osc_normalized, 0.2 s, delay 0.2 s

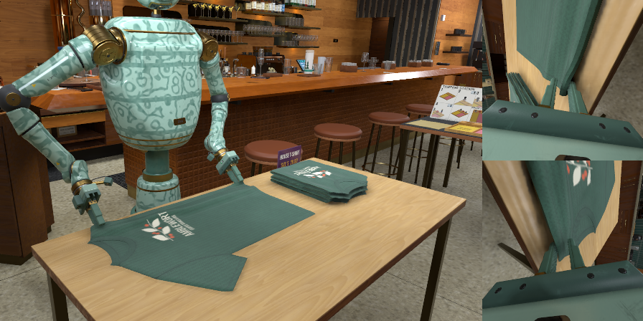R 192 -390 25, 76 -9 -64, 64 -7 77, 22. L 265 217 26, 76 -9 -65, -65 7 -76, 22. Base. Camera 1234 -978 597, -60 74 -30, 77 63 3

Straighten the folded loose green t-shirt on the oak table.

[-0.047, 0.004, 0.027, 0.000, 0.000, 0.000, 0.60, -0.058, 0.009, 0.026, 0.005, 0.000, -0.001, 0.59, 0.000, 0.000, 0.000]
